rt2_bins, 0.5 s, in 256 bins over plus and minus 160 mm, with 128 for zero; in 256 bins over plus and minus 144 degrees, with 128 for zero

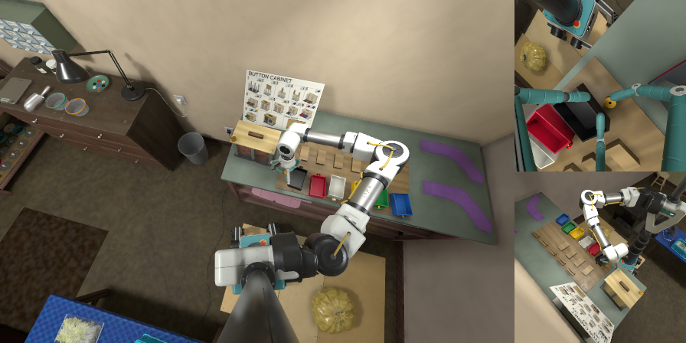R 426 -199 40, -15 -8 -99, 99 -5 -15, 38, tips 0 -25 167, 22 13 168, -22 13 167. Base. Camera 95 -12 1033, 35 -3 -94, -9 -100 0

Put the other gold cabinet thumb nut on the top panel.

0 135 125 114 129 128 131 199 128 128 128 128 128 128 128 128 128 128 128 128
